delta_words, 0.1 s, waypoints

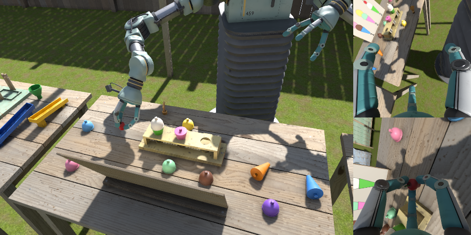R -266 656 722, -40 73 -55, 43 68 59, 20, tips 0 -17 146, 15 9 146, -17 10 146. L 427 464 908, -71 68 -19, -31 -5 95, 142, tips 0 82 147, 71 -41 147, -71 -41 147. Base. Camera 732, -5 66 75, 100 8 0

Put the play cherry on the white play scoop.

R right 50 up 52 near 13 ccw 4 close 15t500509496i489494494m511495495 L right 1 tipaway 0
